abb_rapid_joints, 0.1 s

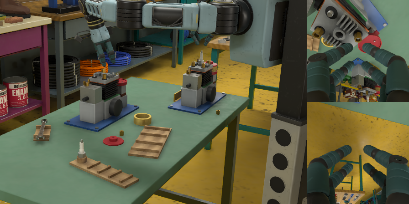R joints 96 43 -97 92 77 -92 17, 547 -247 220, 16 -25 -96, 84 54 0, 19, tips 19 -18 131, 19 17 131, -19 17 131, -19 -17 131. L joints 90 47 -92 65 -73 92 -10, 549 293 207, -14 -26 -96, 88 -48 0, 15, tips 19 15 130, 19 -16 130, -19 -14 131, -19 15 130. Torso joints 719. Base. Camera -837 1414 648, 67 -67 -32, -69 -72 3
T_ROB_R: MoveAbsJ [95.8,43.1,-96.7,92.4,77.5,-92.0,16.6], vmax, fine, tool0;
T_ROB_R: g_MoveTo 18.7;
T_ROB_R: Set_thumb [18.6,-17.8,131.0];
T_ROB_R: Set_index [18.6,17.1,131.0];
T_ROB_R: Set_middle [-18.6,17.3,130.7];
T_ROB_R: Set_ring [-18.6,-16.9,131.3];
T_ROB_L: MoveAbsJ [90.1,46.8,-91.6,64.7,-72.5,91.5,-10.5], vmax, fine, tool0;
T_ROB_L: g_MoveTo 14.6;
T_ROB_L: Set_thumb [19.3,14.8,129.8];
T_ROB_L: Set_index [18.6,-16.0,130.4];
T_ROB_L: Set_middle [-18.6,-14.0,131.0];
T_ROB_L: Set_ring [-18.6,14.5,130.5];
Set_torso [718.5];
Set_base [0.0,0.0,0.0];

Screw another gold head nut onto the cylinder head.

T_ROB_R: g_MoveTo 18.4;
T_ROB_R: Set_index [18.6,16.6,131.0];
T_ROB_R: Set_middle [-18.6,17.4,130.7];
T_ROB_R: Set_ring [-18.6,-17.1,131.3];
T_ROB_L: MoveAbsJ [90.1,46.7,-91.6,64.5,-72.5,91.6,-10.6], vmax, fine, tool0;
T_ROB_L: g_MoveTo 17.6;
T_ROB_L: Set_thumb [19.0,16.4,130.6];
T_ROB_L: Set_index [18.6,-17.2,131.3];
T_ROB_L: Set_middle [-18.6,-16.7,131.0];
T_ROB_L: Set_ring [-18.6,17.4,131.5];
